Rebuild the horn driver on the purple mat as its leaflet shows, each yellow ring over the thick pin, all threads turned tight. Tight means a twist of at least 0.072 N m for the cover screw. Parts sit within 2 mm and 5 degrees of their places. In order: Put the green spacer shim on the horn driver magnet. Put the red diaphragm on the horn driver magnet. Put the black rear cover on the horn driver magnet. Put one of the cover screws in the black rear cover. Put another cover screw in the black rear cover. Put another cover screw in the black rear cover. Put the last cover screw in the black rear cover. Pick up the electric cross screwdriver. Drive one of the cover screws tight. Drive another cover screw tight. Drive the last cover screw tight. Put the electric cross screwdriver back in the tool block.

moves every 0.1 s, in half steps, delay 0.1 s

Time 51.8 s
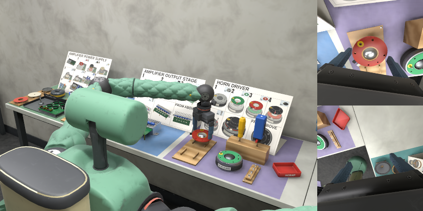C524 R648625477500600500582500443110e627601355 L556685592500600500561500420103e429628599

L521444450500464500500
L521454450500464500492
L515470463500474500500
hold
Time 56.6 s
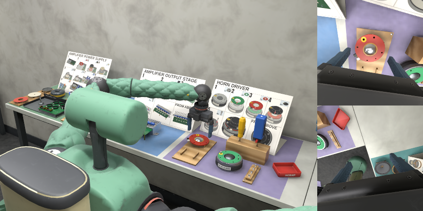C524 R648625477500600500582500443110e628601355 L552690597500600500578500437110e425630599

L497510499506498506500
L497522499507500507500
L498532501505500509500
L497534502
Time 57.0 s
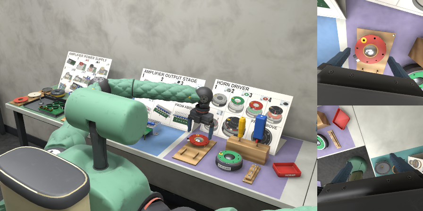C524 R648625477500600500582500443110e628601355 L552695598495600504578507438110e428631599

L497528499
L497514499
hold
hold
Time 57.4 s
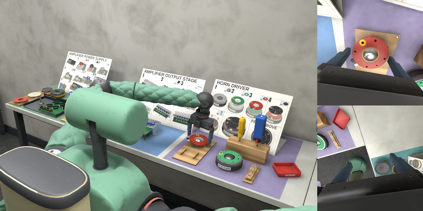C524 R648625477500600500582500443110e628601356 L552699598494600504578507438110e428633599

L497498499501500502500
L497498499
hold
hold
L497502499
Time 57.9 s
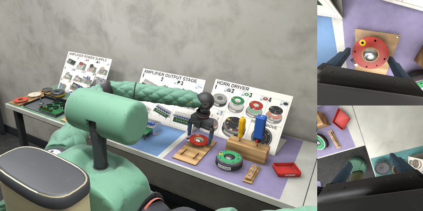C524 R648625477500600500582500443110e628601355 L552699598493600505578508438110e429632599

L497506499
hold
hold
hold
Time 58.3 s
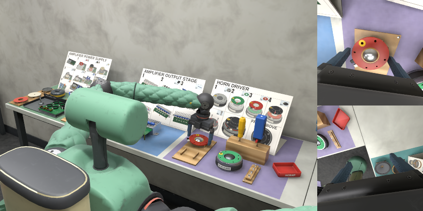C524 R648625477500600500582500443110e628601355 L552700598493600505578508438110e429633599

L497498499502500499492
hold
hold
L497498499499500498492
hold
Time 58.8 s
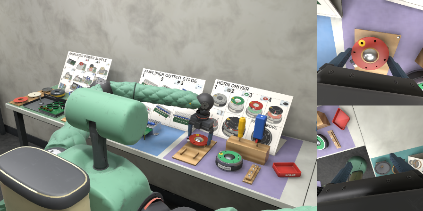C524 R648625477500600500582500443110e628601355 L552700598493600505578508438103e429633600

hold
L497494499
L499476498500498500500
L500454496500494500500
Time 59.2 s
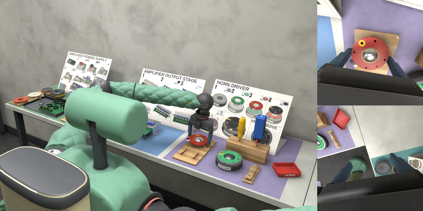C524 R648625477500600500582500443110e628601355 L552700598494600505578508438103e428633600

L504432479500486500500e518468491
L511420460499478498500e523458488
L520420441498470497500
L526432428498464497500
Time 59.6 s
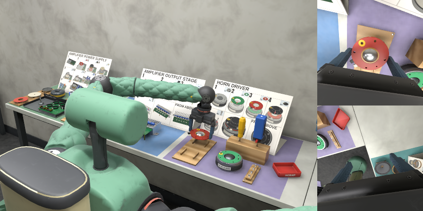C524 R648625477500600500582500443110e627602355 L553688594494600504584507446103e430626598

L530448423498462497500
L532458426498462497500
L535464427498462497500
L538472428498464497500
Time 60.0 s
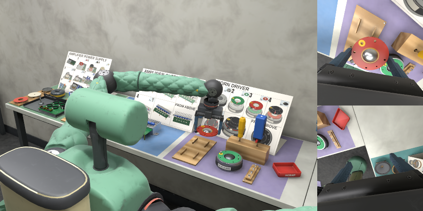C524 R648625477500600500582500443110e627601356 L560676577496600501596505473103e438619595

L544478426500464496500e563482480
L551488426500462496500e568482477
L558506429500462496500
L559528436500464496500
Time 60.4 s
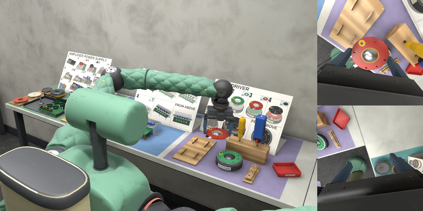C524 R648625477500600500582500443110e627601356 L569673563497600500600503496103e446614591

L552552447500468496500
L538566463501472497500
L519560481501482497500
L505540492e521522499
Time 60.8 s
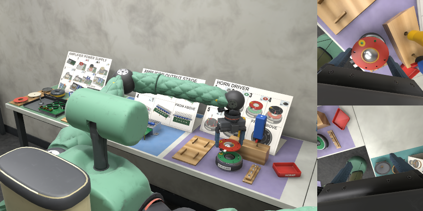C524 R648625477500600500582500443110e627601356 L580683552499600500598501520103e458618588

L497520499
L496506498
hold
hold
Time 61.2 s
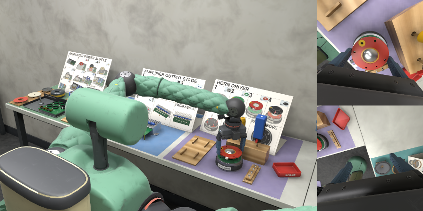C524 R648625477500600500582500443110e627601356 L581689551500600500597500523103e460619588

hold
L497502499
L497506499
L497508499
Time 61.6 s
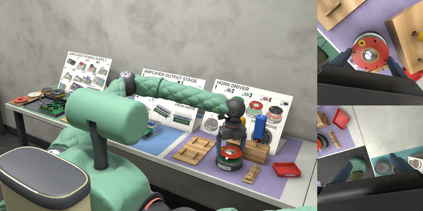C524 R648625477500600500582500443110e627601356 L581690551500600500597500523103e460620588

L497508499
L497508499
L497508499
L497510499
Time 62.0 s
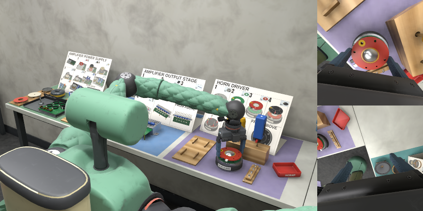C524 R648625477500600500582500443110e627601356 L581692551500600500597500523103e460621589

L497512499
L498510497
L498506497
L496500498
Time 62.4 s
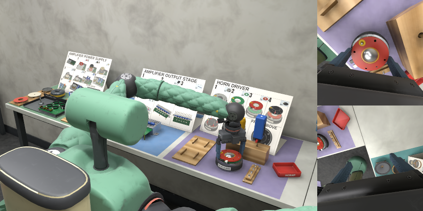C524 R648625477500600500582500443110e627601356 L581694551500600501597500523103e460622589

hold
hold
L496498498498500501510
hold
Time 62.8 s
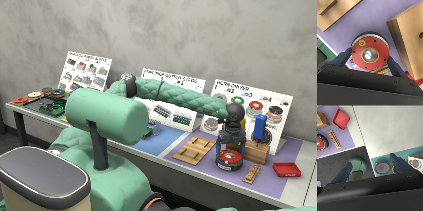C524 R648625477500600500582500443110e627601356 L581694551500600500597500523103e460622589

hold
hold
L498492501
L498474501
L494450501
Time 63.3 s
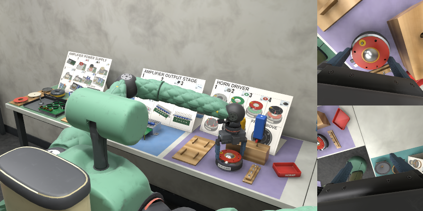C524 R648625477500600500582500443110e627601356 L581694551500600500597500523110e461622589

L480430510
L461422521e464468503
L437434539
L417450553
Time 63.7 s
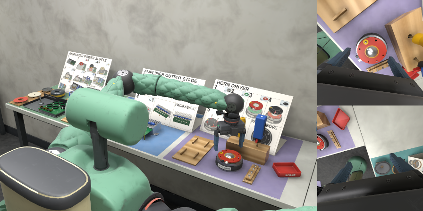C524 R648625477500600500582500443110e627601356 L577682553500600500597500523110e456617589

L408470561
L408478564e412504521
L406484565500500500500e410504518
L408486564e415508515
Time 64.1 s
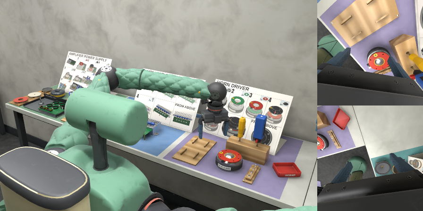C524 R648625477500600500582500443110e627601356 L558675567500600500597500523110e431614595

L407490566e412516514
L411492566e417518511
L409494570e415518507
L409494570e418518504
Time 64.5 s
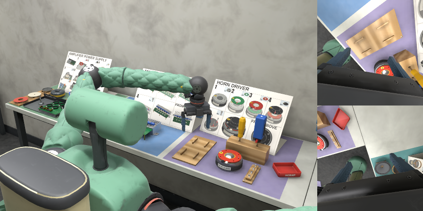C524 R648625477500600500582500443110e627601356 L542673579500600500597500523110e416616597

L407494571e418520501
L411494569e425520499
L412494570e425520497
L411496573e429520495
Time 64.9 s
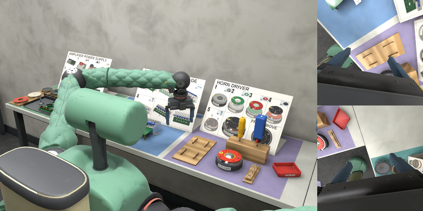C524 R648625477500600500582500443110e627602356 L524673594500600500597500523110e396619597

L414496574500498500500e435522493
L416496573500492500500e438518491
L416498573500484500500e444516490
L417498575501474502500
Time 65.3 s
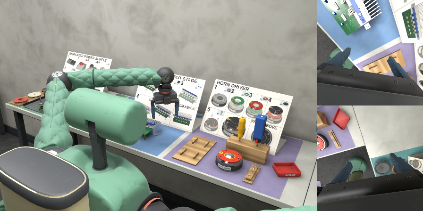C524 R648625477500600500582500443110e628602356 L504672612501600499596500527110e376623594

L417498575501468502500
L418498576500464500500
L419498578500464500500e460514489
L419500578500466500500e469512491
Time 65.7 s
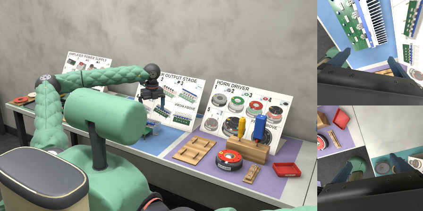C524 R648625477500600500582500443110e628602355 L487672628501600499588500548110e365627591

L418500581501472502500e470510490
L423500580503480501500e477512493
L425500584e483514496
L426502583e489510497
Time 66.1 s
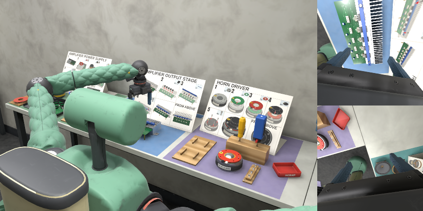C524 R648625477500600500582500443110e628602356 L473673643500600500578500563110e359628589

L425504584500500500500
L427504584
L431506587
L432510588
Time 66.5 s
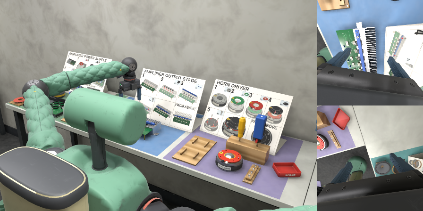C524 R648625477500600500582500443110e628602356 L457674663501600499577500564110e355631588

L433512590e524504513
L438514590e529502513
L442518592
L446524592
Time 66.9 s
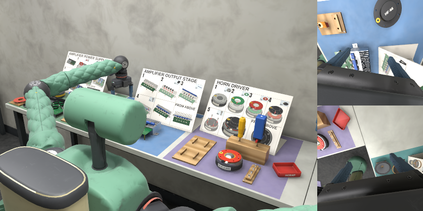C524 R648625477500600500582500443110e628602356 L445677680500600499577500564110e357632589

L451532593
L457538590
L469552580
L480560564
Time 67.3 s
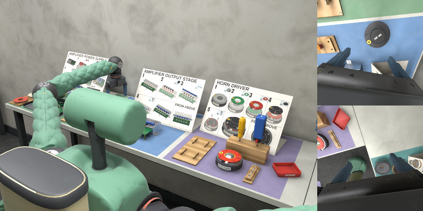C524 R648625477500600500582500443110e628602356 L435684699501600499577500564110e366635593

L491556536
L498540513
L500520500
hold
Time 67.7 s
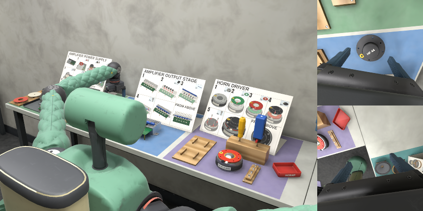C524 R648625477500600500582500443110e628602355 L432695709500600499577500564110e372640596

hold
hold
hold
hold
